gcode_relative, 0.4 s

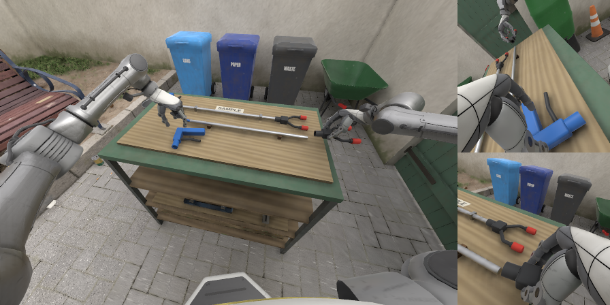R 618 -490 929, 7 40 -91, 98 -22 -2, 33, tips 14 24 134, 24 73 136, 8 73 136, -11 47 60. L 724 148 947, 0 0 -100, 14 99 0, 37, tips 13 -14 134, 17 -88 135, 7 -47 80, -11 -43 71. Base. Camera 135 -12 1372, 68 -8 -73, -12 -99 0

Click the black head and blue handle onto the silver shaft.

T1 G91 G1 X0.3 Y-0.4 Z-9.4 A0.0 B0.0 C0.0 S18.2
T1 M100 (thumb) -3.0 -12.1 9.0
T1 M100 (index) 0.8 7.0 4.2
T1 M100 (middle) 0.9 6.2 4.1
T1 M100 (ring) 0.0 0.0 -1.1
